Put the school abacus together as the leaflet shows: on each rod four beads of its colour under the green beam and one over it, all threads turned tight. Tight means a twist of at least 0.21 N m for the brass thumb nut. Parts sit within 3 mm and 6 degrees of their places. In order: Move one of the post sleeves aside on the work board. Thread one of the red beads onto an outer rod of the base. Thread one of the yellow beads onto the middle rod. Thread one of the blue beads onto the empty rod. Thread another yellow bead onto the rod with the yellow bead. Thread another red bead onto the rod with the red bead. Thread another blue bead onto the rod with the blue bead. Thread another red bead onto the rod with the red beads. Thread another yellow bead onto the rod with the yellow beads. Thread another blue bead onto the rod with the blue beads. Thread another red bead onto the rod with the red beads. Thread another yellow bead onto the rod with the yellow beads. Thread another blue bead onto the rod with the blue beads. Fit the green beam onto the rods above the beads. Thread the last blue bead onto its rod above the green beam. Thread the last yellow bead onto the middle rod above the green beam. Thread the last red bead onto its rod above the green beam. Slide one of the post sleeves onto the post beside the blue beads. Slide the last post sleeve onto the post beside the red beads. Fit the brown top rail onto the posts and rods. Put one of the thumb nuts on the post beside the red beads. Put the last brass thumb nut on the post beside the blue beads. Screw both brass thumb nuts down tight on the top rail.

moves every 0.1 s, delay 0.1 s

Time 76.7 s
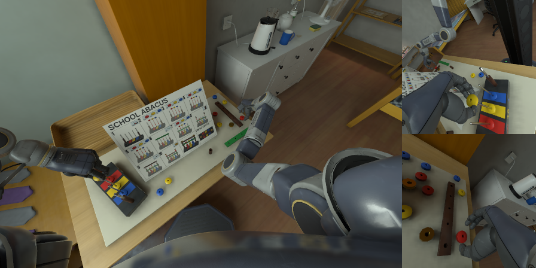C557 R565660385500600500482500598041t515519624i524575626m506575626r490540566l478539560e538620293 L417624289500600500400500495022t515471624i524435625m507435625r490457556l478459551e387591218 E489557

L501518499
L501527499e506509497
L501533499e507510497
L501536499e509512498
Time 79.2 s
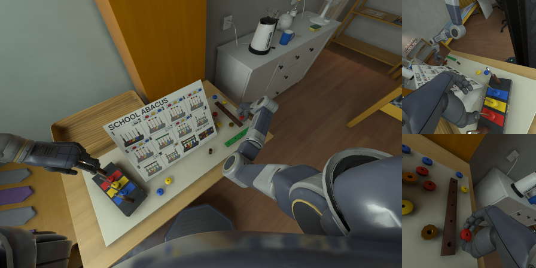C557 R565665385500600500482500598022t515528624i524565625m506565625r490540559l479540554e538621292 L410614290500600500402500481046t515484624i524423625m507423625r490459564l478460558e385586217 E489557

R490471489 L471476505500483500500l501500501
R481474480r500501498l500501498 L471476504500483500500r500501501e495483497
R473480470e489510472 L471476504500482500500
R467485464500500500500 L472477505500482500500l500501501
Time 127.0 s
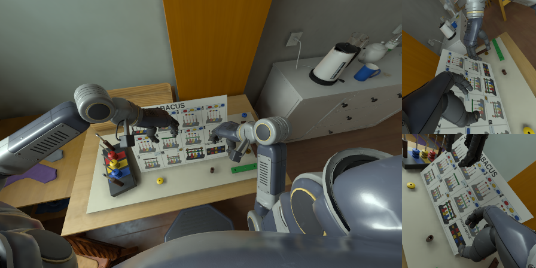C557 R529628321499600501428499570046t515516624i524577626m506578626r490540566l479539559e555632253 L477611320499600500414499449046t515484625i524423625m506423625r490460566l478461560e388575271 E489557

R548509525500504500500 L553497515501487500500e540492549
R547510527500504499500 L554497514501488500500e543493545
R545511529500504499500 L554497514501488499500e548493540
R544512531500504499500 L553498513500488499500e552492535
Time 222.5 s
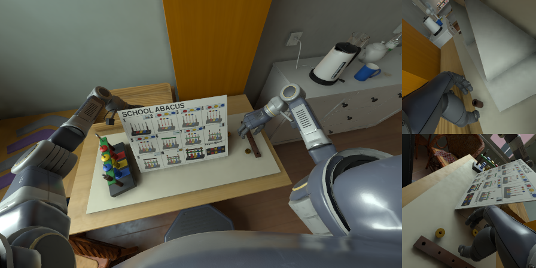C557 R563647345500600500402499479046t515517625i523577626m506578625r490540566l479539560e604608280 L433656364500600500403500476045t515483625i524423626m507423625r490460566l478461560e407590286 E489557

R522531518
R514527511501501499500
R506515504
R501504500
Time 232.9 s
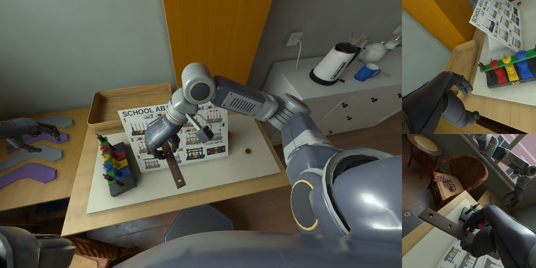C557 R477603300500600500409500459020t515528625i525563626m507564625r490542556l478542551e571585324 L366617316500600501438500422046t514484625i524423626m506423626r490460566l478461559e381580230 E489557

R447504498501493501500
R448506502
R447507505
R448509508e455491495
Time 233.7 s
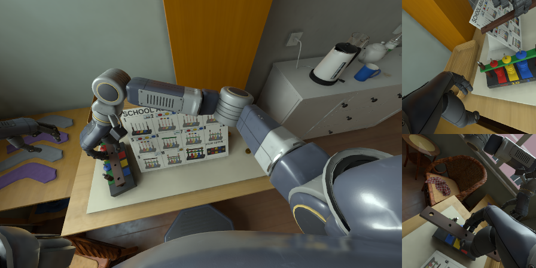C557 R430610304500600499412500452020t517528625i525563627m507563625r490543556l478542551e529577323 L367617316500600501438500422046t514484625i524423626m506423626r490460566l478461559e381580230 E489557

R454514518
R466519514t502522492i497486495m499493497
R480523510501501500500
R493516507
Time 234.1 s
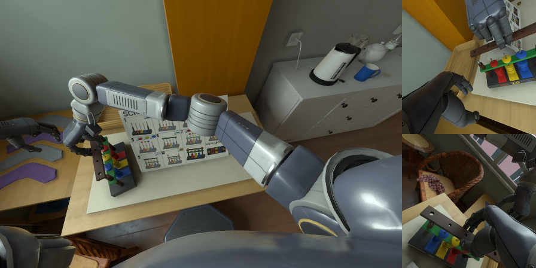C557 R412617309500600499412500453020t517528625i524563626m506563625r490543556l478542551e510574313 L367617316500600501438500422046t514484625i524423626m506423626r490460566l478461559e382580230 E489557

R500506503
hold
R503500500501500501500
hold
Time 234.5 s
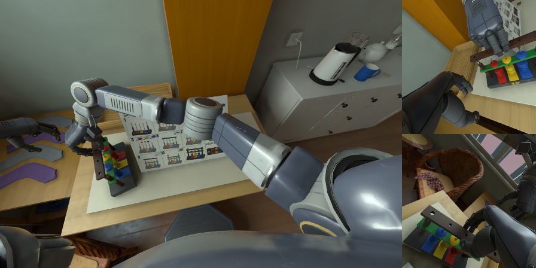C557 R410620311500600499412500453020t517528624i524563626m506563625r490543556l478542551e507575311 L367617316500600501438500422046t514484625i524423626m506423626r490460566l478461559e381580230 E489557

Rt501522493
hold
hold
L502498499
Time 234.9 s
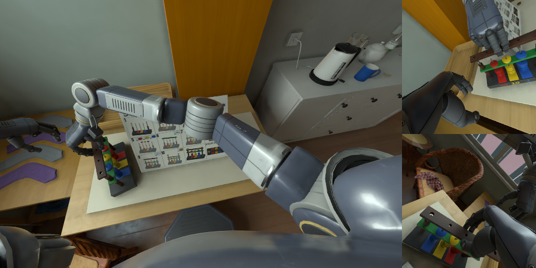C557 R410620311500600500412500453020t516528624i524563626m506564625r490543556l478542551e508575311 L367617316500600501438500422046t514484625i524423626m506423626r490460566l478461559e381580230 E489557

R503499499
hold
hold
R502499499
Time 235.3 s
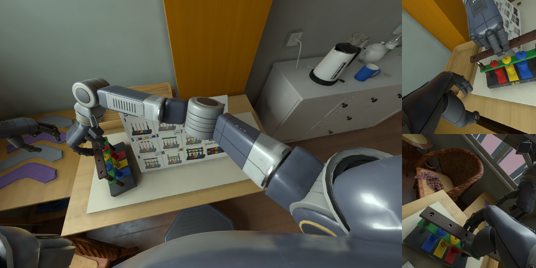C557 R411620311500600500412500453020t515528624i524563626m506564625r490543556l478542551e508575311 L367617316500600501438500422046t514484625i524423626m506423626r490460566l478461559e381580230 E489557

hold
R501499499499500500500
R501500499496501499500
R501501499495501499500
R501503499
R501504499
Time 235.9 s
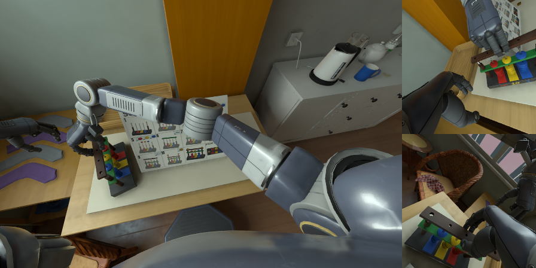C557 R411620311501600495411498454020t515528624i524563626m506564625r490543556l478542551e507575310 L367617316500600501438500422046t514484625i524423626m506423626r490460566l478461559e381580230 E489557

R501504499e498497499
R502503498
R502500498
hold
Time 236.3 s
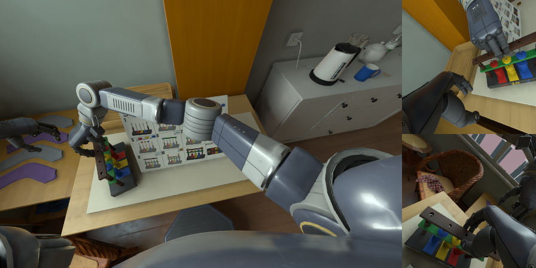C557 R410622311501600495411498454020t515528624i524563626m506564625r490543556l478542551e507575310 L367617316500600501438500422046t514484625i524423626m506423626r490460566l478461559e381580230 E489557

R503499500
hold
R501500501
hold
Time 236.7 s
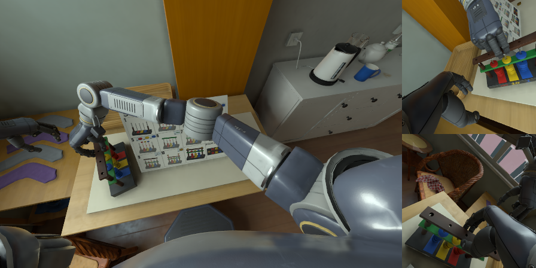C557 R411623311501600495411498454020t515528624i524563626m506564625r490543556l478542551e508575311 L367617316500600501438500422046t514484625i524423626m506423626r490460566l478461559e381580230 E489557

R501499498
R502500497
R502503498
R502503499
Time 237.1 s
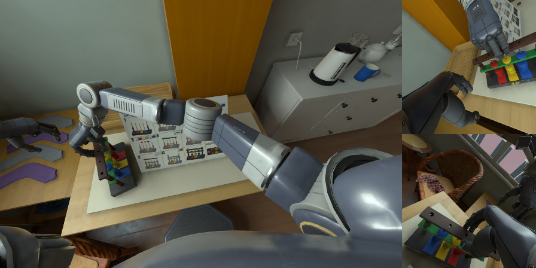C557 R411623311501600495411498454020t515528624i524563626m506564625r490543556l478542551e507575310 L367617316500600501438500422046t514484625i524423626m506423626r490460566l478461559e381580230 E489557

hold
R502500499
hold
hold
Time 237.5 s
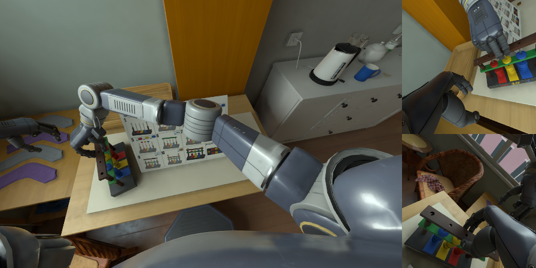C557 R411624311501600495411498454020t515528624i524563626m506564625r490543556l478542551e507576310 L367617316500600501438500422046t514484625i524423626m506423626r490460566l478461559e381580230 E489557

R502502499502500501500
R502505498503500502500
R502504497
R502501497
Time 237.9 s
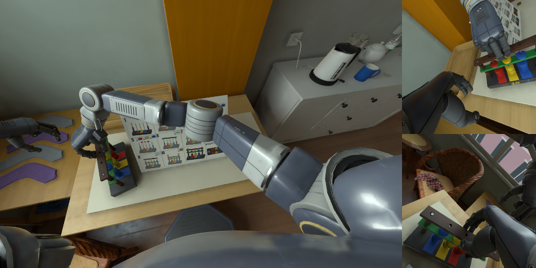C557 R411625311499600497411498454020t515528624i524563626m506564625r490543556l478542551e508577311 L367617316500600501438500422046t514484625i524423626m506423626r490460566l478461559e381580230 E489557

R503500499
R503499501
R501499500
R499499498
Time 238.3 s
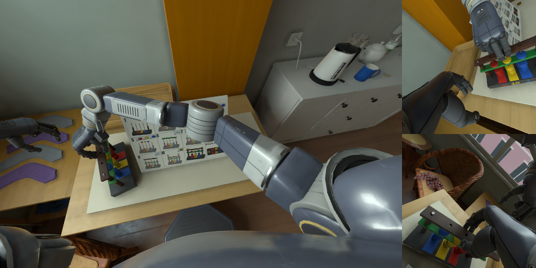C557 R411626311499600497411498454020t515528624i524563626m506564625r490543556l478542551e509578311 L367617316500600501438500422046t514484625i524423626m506423626r490460566l478461559e381580230 E489557

R502499497
R505499498
R503500500
R500500501
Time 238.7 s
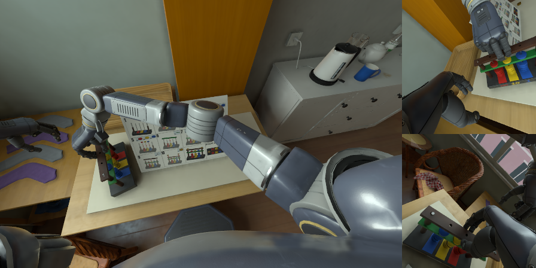C557 R411626311499600497411498454020t515528624i524563626m506564625r490543556l478542551e509578311 L367617316500600500438500422046t514484625i524423626m506423626r490460566l478461559e381580230 E489557

R501499500
R502499498
R502501498
R502502499
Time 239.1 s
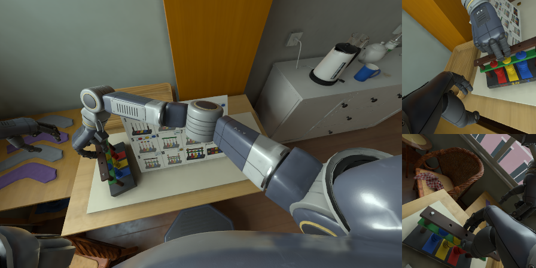C557 R410626311499600497411498454020t515528624i524563626m506564625r490543556l478542551e508578311 L367617316500600501438500422046t514484625i524423626m506423626r490460566l478461559e381580230 E489557

R502501499
R502500499
hold
Rt502521494
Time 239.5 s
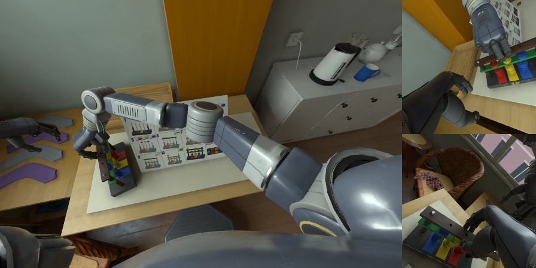C557 R411627311499600497411498454020t515528624i524563626m506564625r490543556l478542551e509578311 L367617316500600501438500422046t514484625i524423626m506423626r490460566l478461559e381580230 E489557

hold
R502501499
R502503499
hold
hold
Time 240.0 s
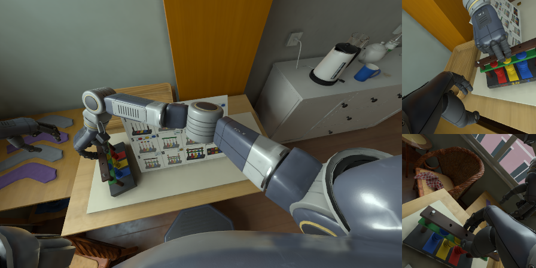C557 R411627311499600497411498454020t515528624i524563626m506564625r490543556l478542551e509579310 L367617316500600501438500422046t514484625i524423626m506423626r490460566l478461559e381580230 E489557

hold
Rt501511497i499493498m500496499
Rt500499500i500499500m500499500
Rt500498500i500501500m500501500
R502496499t500497500i500503500m500503500
R506484499t500497500i500504500m500504500
R513472501t500493500i500510499m500508500r500499502l500499501 L504499499
